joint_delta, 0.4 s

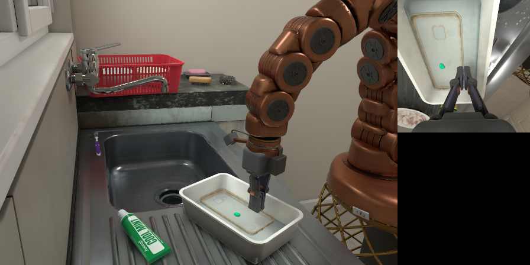R joints -4 8 -16 26 37 18 60, 498 126 59, 0 0 -100, -91 -42 0, 1. Torso joints 532. Camera 812 666 448, -29 -89 -35, -95 30 4

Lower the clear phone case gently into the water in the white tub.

R486509507508505481491499
